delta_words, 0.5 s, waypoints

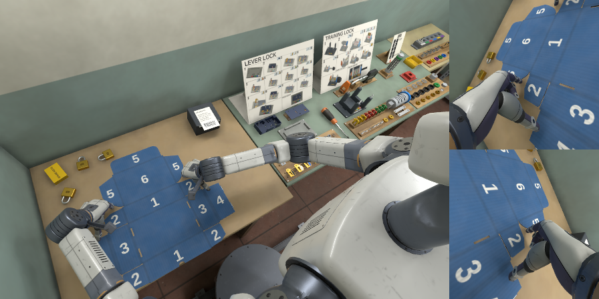R -7 909 407, 22 98 3, -84 17 52, 72, tips 15 -12 123, 15 106 124, 6 44 74, -10 40 66, -21 39 60. L -310 909 239, -1 99 -17, -9 -17 -98, 72, tips 15 12 123, 15 -105 124, 6 -44 74, -10 -40 67, -21 -39 60. Base. Camera 934, 10 84 53, 99 -12 0

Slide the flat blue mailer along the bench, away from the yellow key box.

R down 7 tipaway 0 close 1t500500500i500500500m500500500r500500500l500500500 L down 7 tipaway 0 close 1t500500500i500500501m500500500r500500500l500501501 B500500500
